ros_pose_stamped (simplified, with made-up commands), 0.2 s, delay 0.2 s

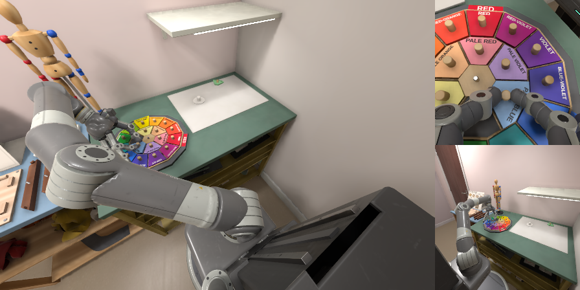R 533 220 56, -35 -51 -79, -84 55 2, 11, tips 0 -20 176, 30 110 168, 0 14 178, -30 110 168. Base. Camera 4 118 555, 52 -32 -79, -52 -85 0
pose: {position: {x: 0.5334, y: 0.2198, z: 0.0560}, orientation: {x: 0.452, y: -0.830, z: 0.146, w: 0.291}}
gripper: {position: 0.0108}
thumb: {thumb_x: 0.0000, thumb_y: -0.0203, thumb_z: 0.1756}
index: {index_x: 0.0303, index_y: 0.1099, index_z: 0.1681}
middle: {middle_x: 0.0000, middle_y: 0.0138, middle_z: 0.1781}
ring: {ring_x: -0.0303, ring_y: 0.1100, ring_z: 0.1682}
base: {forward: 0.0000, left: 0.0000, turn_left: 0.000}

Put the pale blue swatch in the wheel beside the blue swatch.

pose: {position: {x: 0.5341, y: 0.2187, z: 0.0510}, orientation: {x: 0.451, y: -0.831, z: 0.149, w: 0.290}}
gripper: {position: 0.0000}
thumb: {thumb_x: 0.0000, thumb_y: -0.0172, thumb_z: 0.1747}
index: {index_x: 0.0303, index_y: 0.1096, index_z: 0.1683}
middle: {middle_x: 0.0000, middle_y: 0.0080, middle_z: 0.1763}
ring: {ring_x: -0.0303, ring_y: 0.1098, ring_z: 0.1683}
